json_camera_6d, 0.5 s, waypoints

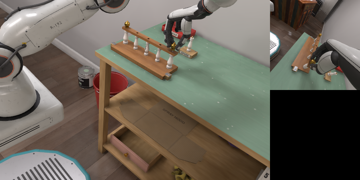R 170 -198 1050, -12 76 64, -69 -52 50, 15, tips 21 46 177, 35 83 178, 8 80 178, -15 61 79, -31 60 72. Camera 1462, 11 -76 -64
{"arm": {"position": [0.170, -0.198, 1.050], "rotation": [-0.715, 0.380, -0.587, -0.689, -0.522, 0.502], "gripper": 0.015, "thumb": [0.021, 0.046, 0.177], "index": [0.035, 0.083, 0.178], "middle": [0.008, 0.080, 0.178], "ring": [-0.015, 0.061, 0.079], "little": [-0.031, 0.060, 0.072]}}

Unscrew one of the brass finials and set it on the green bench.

{"arm": {"position": [0.174, -0.208, 1.043], "rotation": [-0.721, 0.374, -0.583, -0.683, -0.526, 0.507], "gripper": 0.000, "thumb": [0.023, 0.065, 0.171], "index": [0.032, 0.071, 0.174], "middle": [0.008, 0.072, 0.174], "ring": [-0.015, 0.061, 0.079], "little": [-0.031, 0.059, 0.072]}}
